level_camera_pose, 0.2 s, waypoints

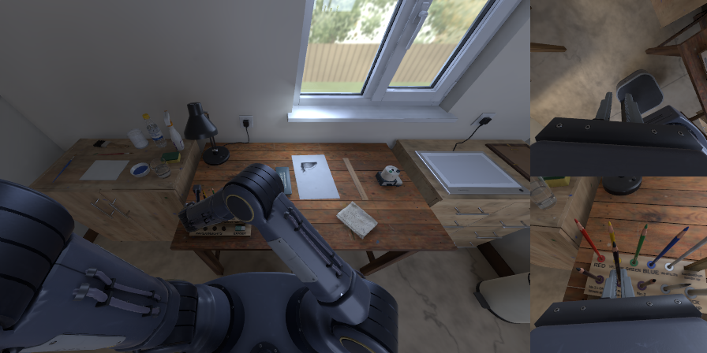R -254 676 396, -14 77 63, 98 0 21, 7. L -472 496 -23, 0 100 0, 64 0 77, 23. Base. Head 0 50. Camera 780, 0 77 64, 100 0 0
R436669349486577563598500521007 L382624244500600500564500577023 B500500500 E500500

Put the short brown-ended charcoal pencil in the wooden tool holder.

R436670349487576563598500521000
